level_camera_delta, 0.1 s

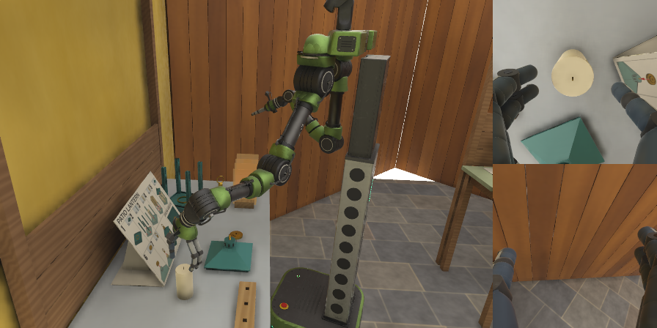R 113 477 2084, -38 37 85, 80 -33 50, 126, tips 0 -75 146, 12 74 147, -12 74 147. L -194 732 952, -8 99 -11, -82 -1 57, 80, tips 0 49 146, 12 -48 147, -12 -47 147. Base. Camera 875, 1 37 93, 100 -2 0

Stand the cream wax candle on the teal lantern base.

R500500500500500500500i500500500m500500500 L501506498499498499501t500500500i500500500m500500500
